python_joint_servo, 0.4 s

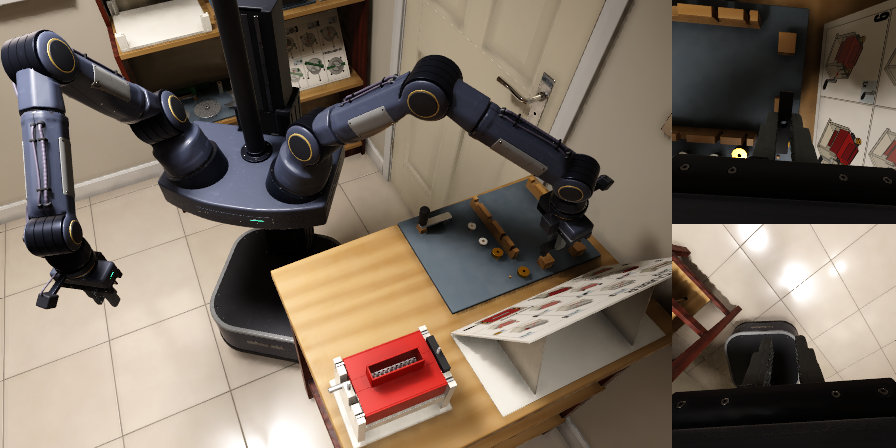R joints -17 37 -8 91 -18 57 17, 503 -149 112, 0 0 -100, 5 -100 0, 24. L joints 65 31 -15 62 -6 60 50, 175 773 112, -11 18 -98, 84 54 0, 13. Torso joints 498. Base. Camera 875 444 969, -60 -15 -79, -21 98 -3
right.servo_j([-0.289, 0.642, -0.143, 1.584, -0.311, 1.002, 0.303])
right.gripper.move(0.024)
left.servo_j([1.129, 0.545, -0.267, 1.076, -0.111, 1.050, 0.873])
left.gripper.move(0.013)
torso.move(0.498)
base.move(0.000, 0.000, 0.000)

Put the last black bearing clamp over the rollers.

left.servo_j([0.964, 0.383, -0.247, 1.203, -0.205, 1.096, 0.838])
left.gripper.move(0.000)
